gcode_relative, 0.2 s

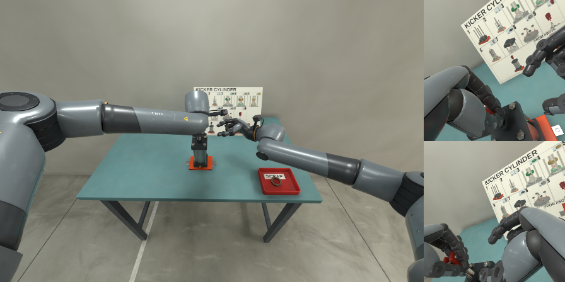R 664 -41 227, 1 94 -33, 100 -5 -8, 24, tips 17 18 123, 26 74 125, 6 44 75, -13 41 66. L 660 43 218, 0 -1 -100, -98 -18 0, 1, tips 15 -39 122, 23 -46 122, 6 -68 125, -14 -59 122. Base. Head 0 42. Camera 135 -4 640, 74 0 -67, 0 -100 0

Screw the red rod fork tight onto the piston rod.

T1 G91 G1 X-0.2 Y-0.1 Z0.5 A0.0 B0.0 C0.0 S24.3
T2 G91 G1 X1.3 Y-0.2 Z0.1 A-0.1 B-0.1 C16.2 S0.0
